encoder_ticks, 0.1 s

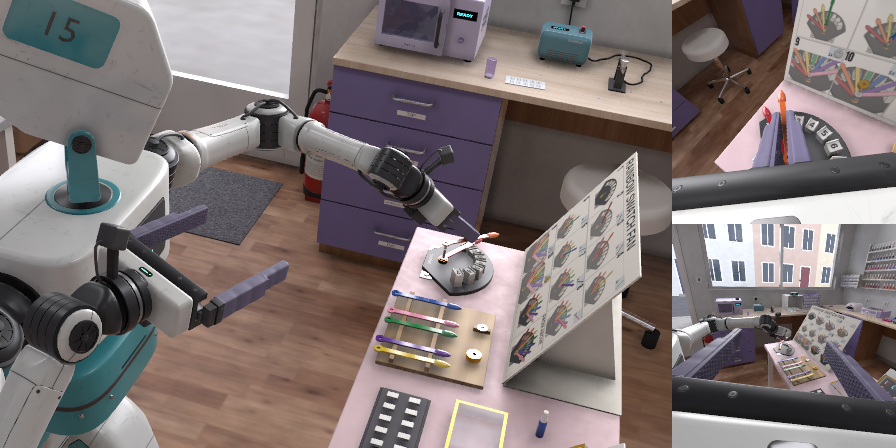R joints 49 64 0 141 -70 49 17, 326 -83 350, 39 92 -7, 91 -40 -12, 128. L joints 76 72 -71 102 -139 78 70, 586 523 67, 59 47 -65, 62 -78 0, 9. Torso joints 201. Base. Camera 625 -940 963, -17 83 -53, 96 26 9
2609,2775,2044,3656,1254,2606,2245,128,2911,2863,1242,3208,465,2934,2850,9,201,0,0,2048

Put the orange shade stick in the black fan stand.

2609,2775,2044,3656,1254,2606,2245,128,2895,2867,1237,3209,456,2916,2862,0,201,0,0,2048
